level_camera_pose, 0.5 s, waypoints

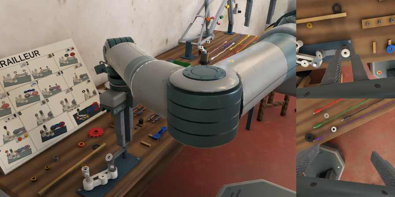R 556 314 1435, 0 100 0, 93 0 37, 128. L -67 473 656, 0 100 0, 55 0 83, 21. Base. Camera 1323, 0 46 89, 100 0 0
R639579609500600500593500537128 L483618414500600500555500583021 B500500500

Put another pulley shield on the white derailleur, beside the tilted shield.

L483620414500600500555500583021
